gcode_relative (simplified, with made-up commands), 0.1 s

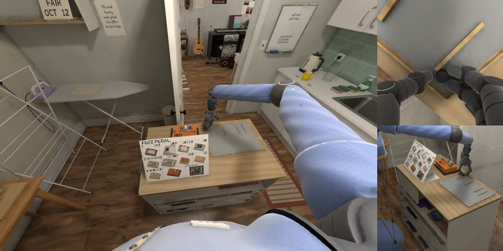R 891 -295 29, 0 0 -100, -67 74 0, 24, tips 0 -24 177, 15 22 178, -15 23 178. Base. Camera 139 -17 873, 68 -9 -73, -13 -99 0

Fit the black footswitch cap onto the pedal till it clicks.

G91 G1 X0.0 Y0.0 Z0.0 A0.0 B0.0 C0.0 S24.1
